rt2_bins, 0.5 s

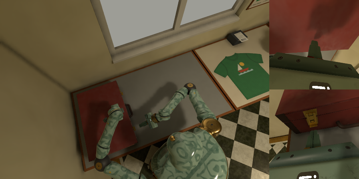R 451 49 87, 32 78 -54, 93 -35 4, 0. L 632 113 167, 33 -13 -94, 87 -34 35, 0. Base. Camera 318 132 1110, 35 -22 -91, -66 -75 -7

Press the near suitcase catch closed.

0 120 98 154 104 132 128 69 117 124 155 130 129 128 69 128 128 128
